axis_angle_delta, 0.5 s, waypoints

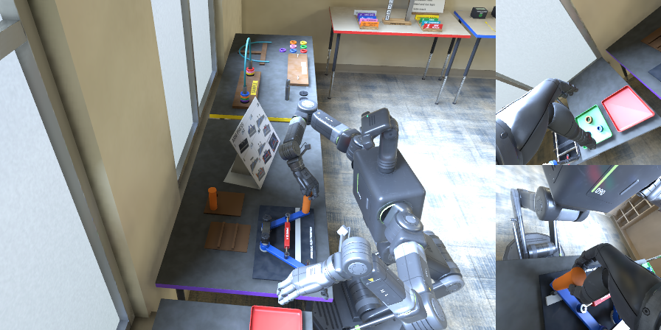R 274 -157 137, -2 -1 -100, -63 77 1, 25, tips 14 24 124, 23 64 125, 6 63 124, -10 43 56, -22 42 51. L 449 461 371, 0 0 -100, -98 21 0, 96, tips 15 12 123, 21 -106 124, 4 -106 125, -13 -107 122, -28 -104 102. Base. Camera 664 1043 1313, -8 -77 -63, -99 10 0

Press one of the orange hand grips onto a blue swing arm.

right position: 0.1 -0.1 0.5; rotation: -0.20 0.97 0.15 0.4; gripper: 1.0; thumb: 0.4 3.5 -1.3; index: -0.3 -1.8 -0.6; middle: -0.1 -1.5 -0.6; ring: 0.0 0.0 0.0; little: 0.1 -0.1 0.1
left position: 0.2 -0.1 0.0
base: 0.0 0.0 0.0
